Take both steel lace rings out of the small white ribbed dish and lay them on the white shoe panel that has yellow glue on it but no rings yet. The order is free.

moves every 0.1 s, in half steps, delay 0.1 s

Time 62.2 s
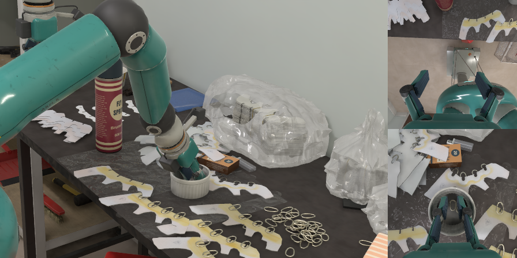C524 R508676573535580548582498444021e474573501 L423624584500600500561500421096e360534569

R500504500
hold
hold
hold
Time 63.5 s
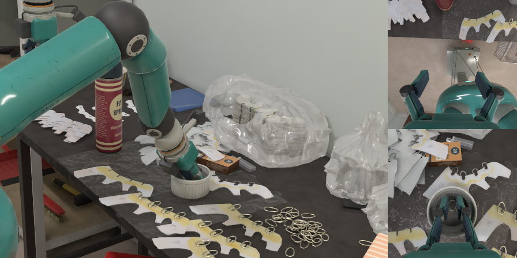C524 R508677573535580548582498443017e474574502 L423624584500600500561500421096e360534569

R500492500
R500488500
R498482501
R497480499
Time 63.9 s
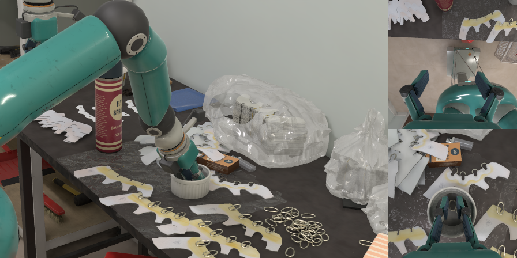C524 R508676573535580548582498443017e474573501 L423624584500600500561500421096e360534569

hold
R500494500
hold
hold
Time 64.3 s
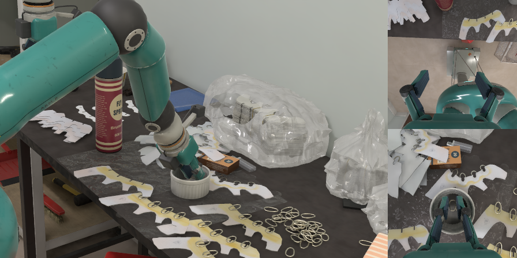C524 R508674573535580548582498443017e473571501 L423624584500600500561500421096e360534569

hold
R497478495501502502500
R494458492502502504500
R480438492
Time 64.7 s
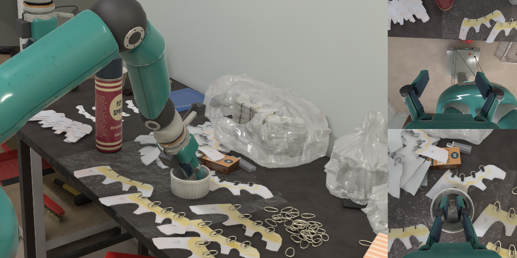C524 R508670572535580548582499443017e472568499 L423624584500600500561500421096e360534569

R460432496
R432452508498496501500
R410480517498494501500
R400498525500494500500
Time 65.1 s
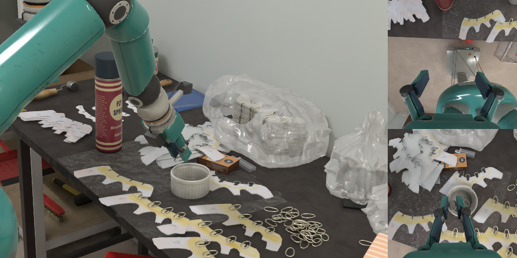C524 R494660573533581549583500445017e465559499 L423624584500600500561500421096e360534569

R398502526500494500500
R400508525500492500500
R405518525500492500500
R422542518501492502500
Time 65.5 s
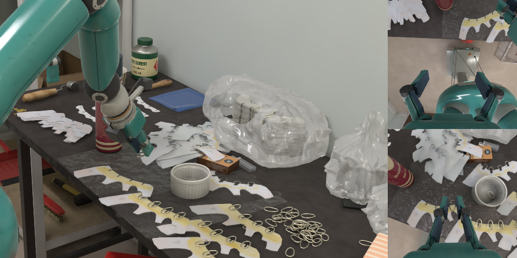C524 R473663579531581550586499449017e456557507 L423624584500600500561500421096e360534569

R441560512501494502500
R463558508
R476544506500498500500
R486530503
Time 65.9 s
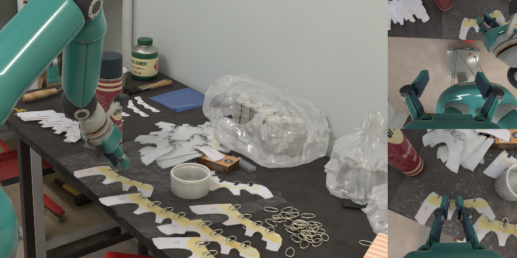C524 R464674581529581551587500451017e453565515 L423624584500600500561500421096e360534569

R491520500
R496510500
R496506500
hold
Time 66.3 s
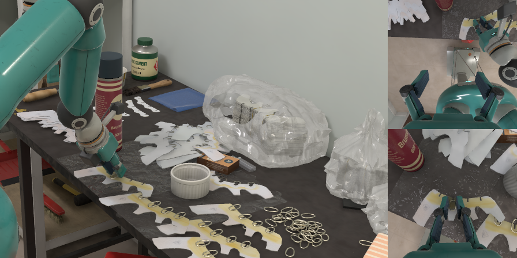C524 R463678581529581551587500451017e453568517 L423624584500600500561500421096e360534569

hold
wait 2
R499496498500500500506
R500494500500498500500
R500480500
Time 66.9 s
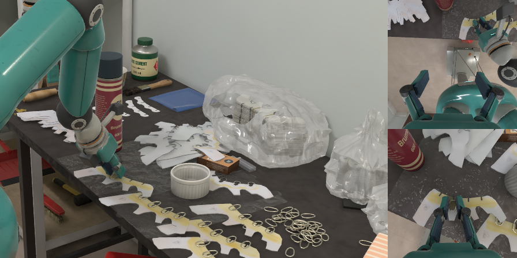C524 R463678581529581551587500452017e453567517 L423624584500600500561500421096e360534569

R502464499498498501480
R502444499493494504500
R505430497489490506500
R516440496489488506500
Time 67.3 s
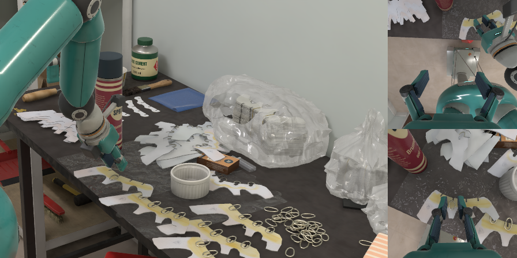C524 R463669581525583550589500455016e452559511 L423624584500600500561500421096e360534569

R526464493489488506500
R531478491488488504500
R533480490490488503500
R538484487490488503500
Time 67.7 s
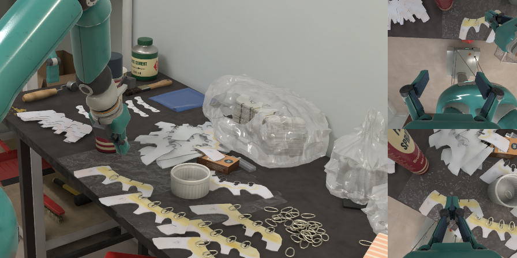C524 R469662580518587545593500462000e455556505 L423624584500600500561500421096e360534569

R546492485488488504500
R552500482488486504500
R558502481488484504500
R569502476488480504500
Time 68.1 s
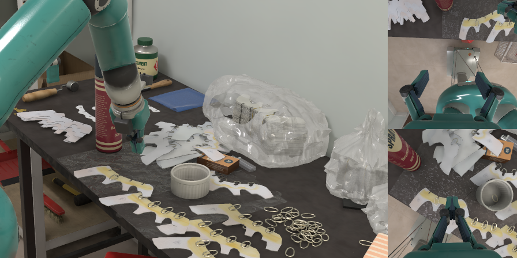C524 R479661576512591540596500471000e461559502 L423624584500600500561500421096e360534569

R580502472488476504500
R588502470490476503500
R586500471491476500500
R572500474493480499500
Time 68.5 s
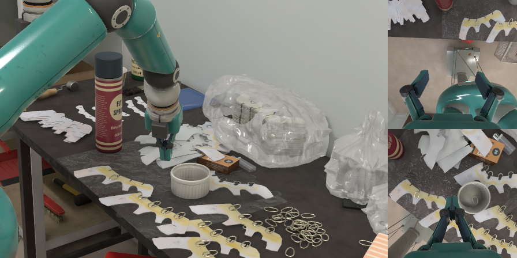C524 R495662571505594534599501484000e468563499 L423624584500600500561500421096e360534569

R559500479496484500500
R542500485497488499500
R528500490499492498500
hold
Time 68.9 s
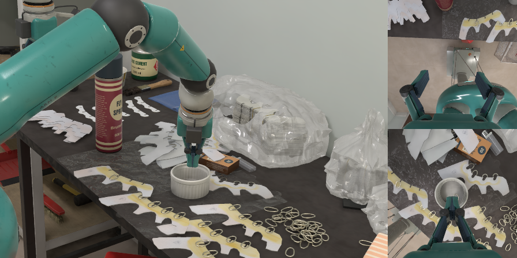C524 R508662567500595531600500498000e474570497 L423624584500600500561500421096e360534569

R501498497
hold
hold
R498512505504492498500
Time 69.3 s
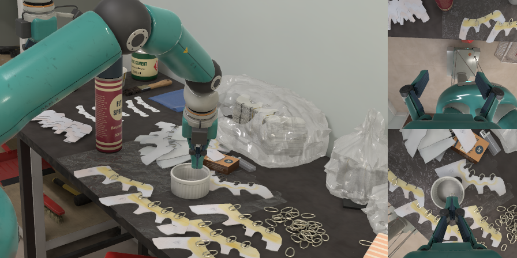C524 R509662566500595531600500498000e475570497 L423624584500600500561500421096e360534569

R498526510507484496500
R499540512507486496500
R500542513506490499500
R498538510
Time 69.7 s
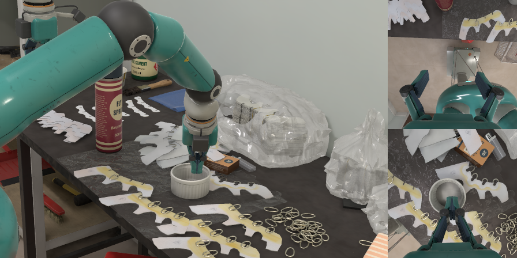C524 R509669568499594535600498507000e477575499 L423624584500600500561500421096e360534569

R498526505
R498516501
R499510498
hold
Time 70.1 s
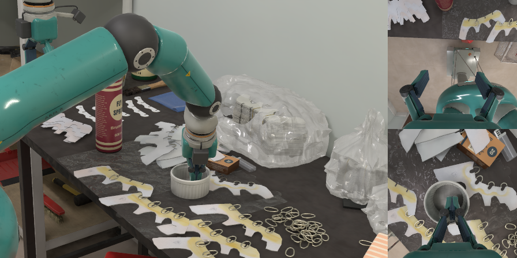C524 R509675570498593536600498508000e477578500 L423624584500600500561500421096e360534569

hold
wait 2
R498498501
R500500500500498500500
R500504500
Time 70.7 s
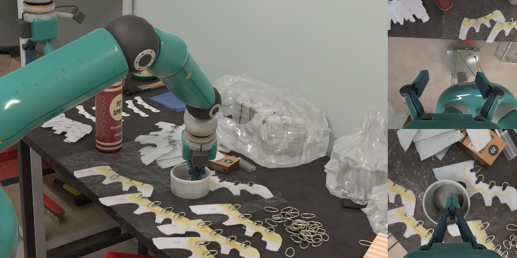C524 R509676570498593536600498508000e478579500 L423624584500600500561500421096e360534569

R499504498
R497504499
R499504498
R499506498
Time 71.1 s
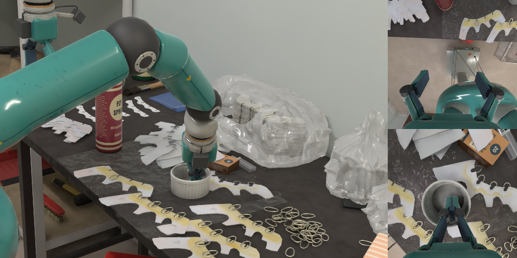C524 R509677570498593536600498509000e478580500 L423624584500600500561500421096e360534569

R500508500
R500498500
hold
hold
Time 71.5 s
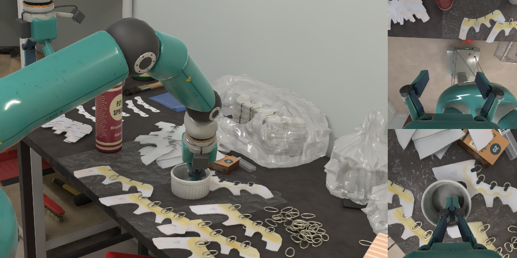C524 R509677570498593536600498509000e478580500 L423624584500600500561500421096e360534569

hold
hold
hold
R497500499
R495500498
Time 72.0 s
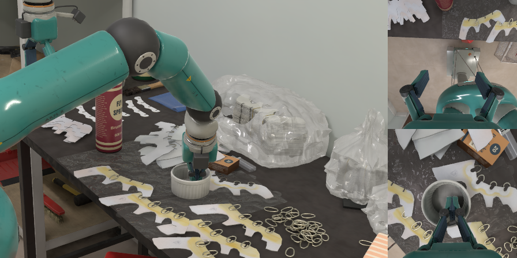C524 R509677570498593536600498509000e478580500 L423624584500600500561500421096e360534569

R493500504
R493500508
R494500510
R494500510
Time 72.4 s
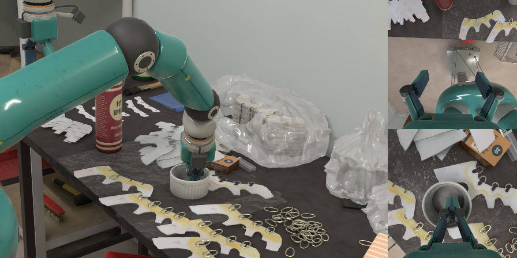C524 R508677571498593535600498509000e477580501 L423624584500600500561500421096e360534569

R494500510
R493498508
R493498508
R494498510503500501500
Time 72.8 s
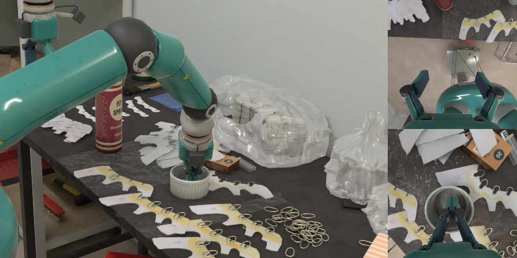C524 R507677573498593535600498509000e477580502 L423624584500600500561500421096e360534569

R494498510
R496500509
R494500510
R493500508
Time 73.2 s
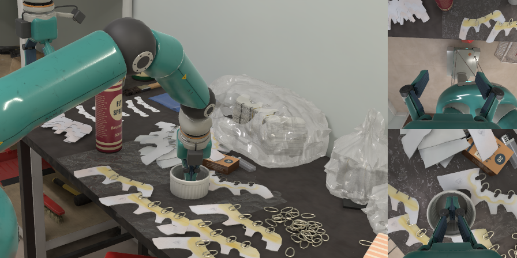C524 R506677575498593536600499509000e476581503 L423624584500600500561500421096e360534569

hold
R498498501
R498494501
R500490500504502500500
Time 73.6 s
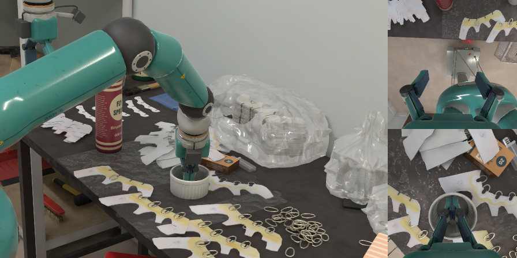C524 R505677575498593536600499509000e476581504 L423624584500600500561500421096e360534569

R500490496514502502500
R501492488526504502521
R502494486530504502500
R502496486530504500500
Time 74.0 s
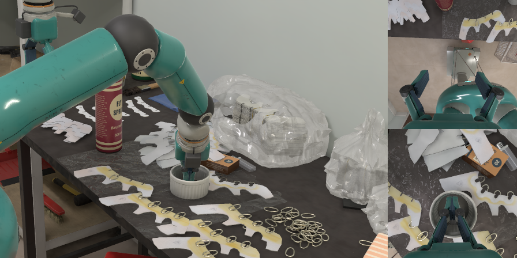C524 R506676574498586551600499507002e478578498 L423624584500600500561500421096e360534569

R503498489521504501500
hold
hold
hold
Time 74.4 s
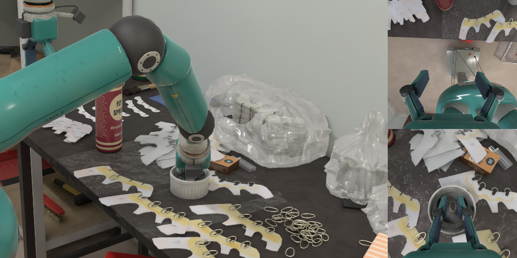C524 R506676572499581558600499505021e480578495 L423624584500600500561500421096e360534569

hold
hold
R499498498497504499500
R501500497495506498500
R501502497
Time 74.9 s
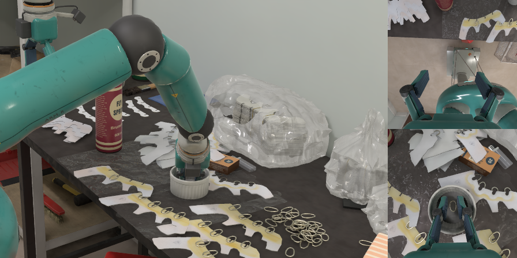C524 R506676572500582557600498502021e480577495 L423624584500600500561500421096e360534569

R499504498
R499502498500502500500
hold
hold
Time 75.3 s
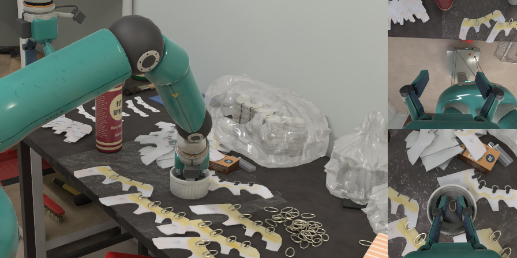C524 R506677572501583556600498501021e480577495 L423624584500600500561500421096e360534569

hold
R500498500500500500496
hold
hold
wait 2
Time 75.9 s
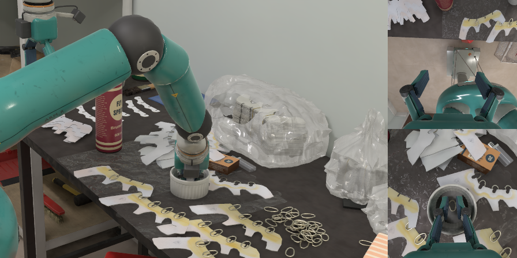C524 R506677572501583556600498501017e480578496 L423624584500600500561500421096e360534569

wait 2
R500494500
R500492500
R500488500
R497486499
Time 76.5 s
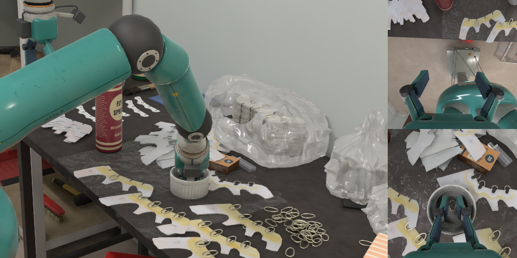C524 R506676572501583556600498501017e480577495 L423624584500600500561500421096e360534569

R497482499
R499484498
hold
hold
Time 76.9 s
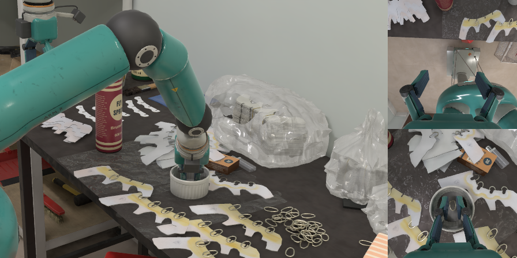C524 R506673572501583556600498501017e479575495 L423624584500600500561500421096e360534569

hold
R498504501500502500504
R498510501500506500500
R500512500
R500510500
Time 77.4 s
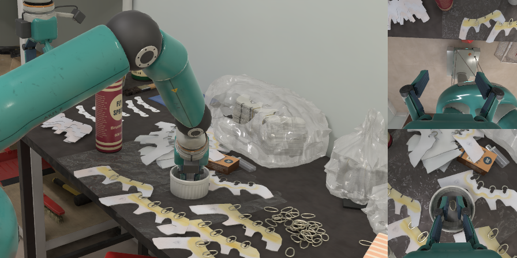C524 R506675572502583556600498499021e479576495 L423624584500600500561500421096e360534569

R500508500
R500504500
hold
R499500498
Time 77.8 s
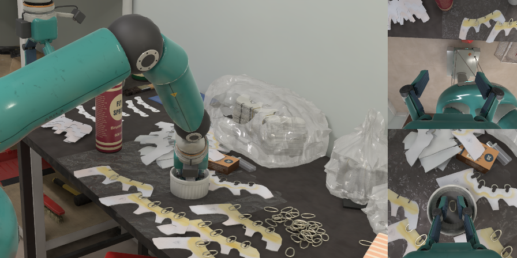C524 R506677572502583556600498499021e480577496 L423624584500600500561500421096e360534569

hold
hold
R499498498
R499498498500500500496
hold
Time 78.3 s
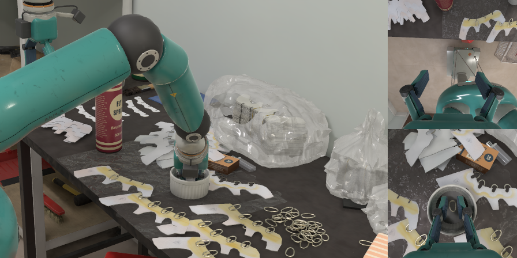C524 R506677572502583556600498498021e480577496 L423624584500600500561500421096e360534569

hold
hold
hold
hold
R500496500
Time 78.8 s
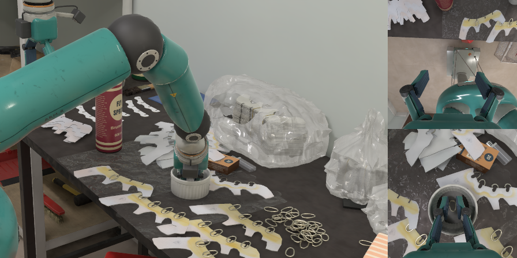C524 R506677572502583556600498498017e480577496 L423624584500600500561500421096e360534569

hold
R500494500
R500492500
R498490501
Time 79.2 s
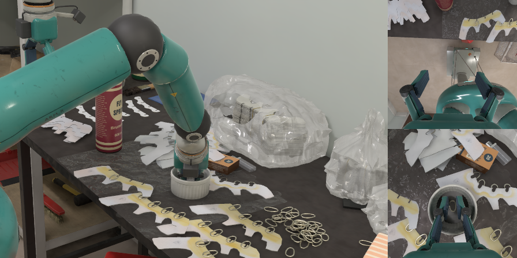C524 R506676572502583556600498498017e479577495 L423624584500600500561500421096e360534569

R497484499
R499480498
R499484498
hold
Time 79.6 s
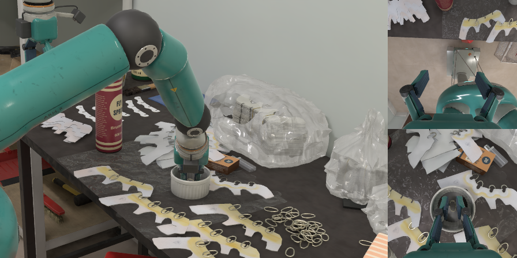C524 R506674572502583556600498499017e479575495 L423624584500600500561500421096e360534569

hold
R500498500
R500496500
R500482496498500501500
R498464492499500503500
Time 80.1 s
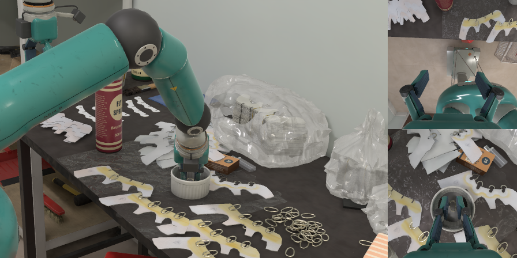C524 R506672572502583556600499499017e479574494 L423624584500600500561500421096e360534569

R490444489499500503500
R478434491499498503500
R451450501497492499500
R422476511496486500500
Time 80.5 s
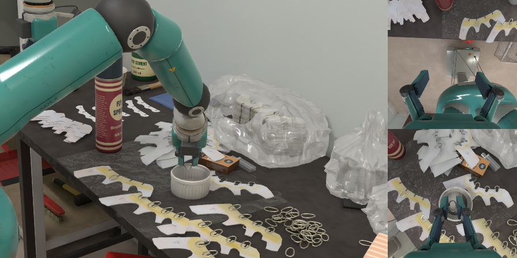C524 R501661570500583555600500501017e474565491 L423624584500600500561500421096e360534569

R408494518494484501500
R409502520493482499500
R412516521493482499500
R419530517494482501500
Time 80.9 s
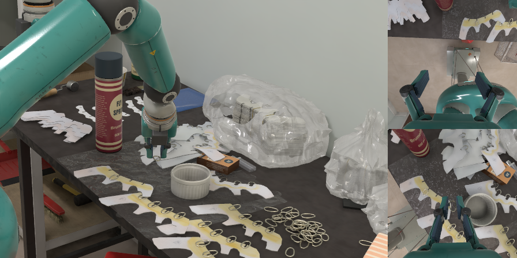C524 R482662575494586550599500513017e468562497 L423624584500600500561500421096e360534569

R438548512496484500500
R463556506497486499500
R479550502497492499500
R488536502
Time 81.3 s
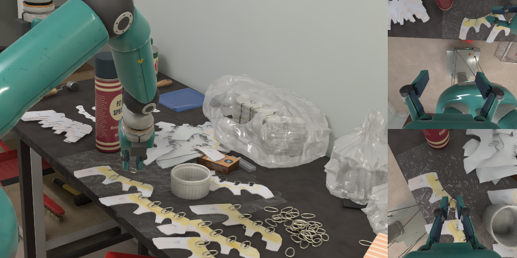C524 R473673576489588547597500523017e468567504 L423624584500600500561500421096e360534569

R491522500
R494514501
R496510500
R497506499
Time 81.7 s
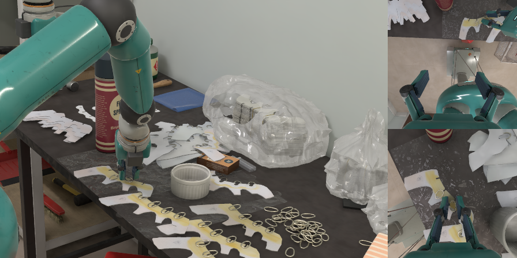C524 R471678577489588547597500523017e468570506 L423624584500600500561500421096e360534569

hold
hold
hold
R500496500500500500506
R500494500501500502500
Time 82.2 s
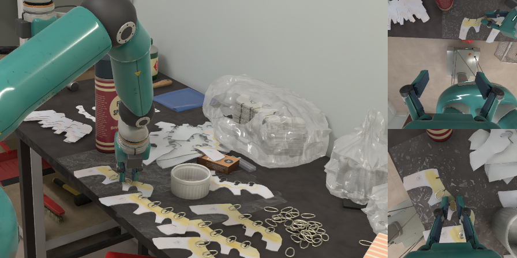C524 R471678577489588547597500523017e468570506 L423624584500600500561500421096e360534569

R500478500
R500460500500500500500
R499438498495502498500
R499424494487506498540
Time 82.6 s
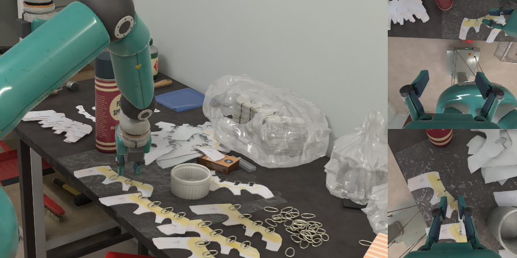C524 R471671577489588546598500522023e466565503 L423624584500600500561500421096e360534569

R505418479480512497540
R514420457478514496540
R521428440476514497540
R522436430476514497540
